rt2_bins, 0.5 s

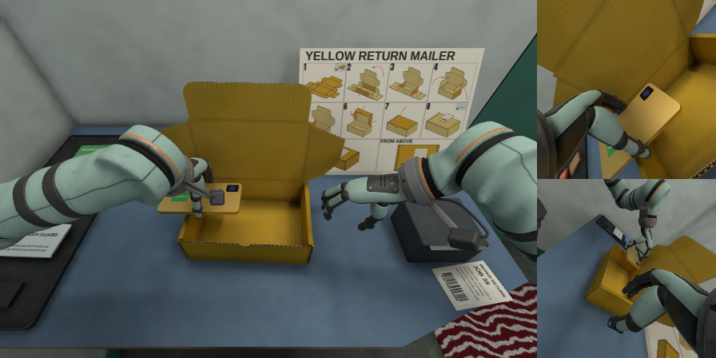R 427 -130 929, 4 13 -99, 34 93 14, 45, tips 12 11 104, 17 68 106, 4 68 105. L 492 126 910, 0 1 -100, -100 5 0, 65, tips 13 1 106, 18 -77 106, 3 -77 105. Base. Head 0 35. Camera 195 0 1285, 67 0 -74, 0 -100 0

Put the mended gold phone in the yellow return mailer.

0 128 127 128 128 128 128 114 128 128 128 128 128 128 128 128 128 127 61 102 128 128 128 96 128 128 128 128 128 128 128 128 128 128 128 128 128 128
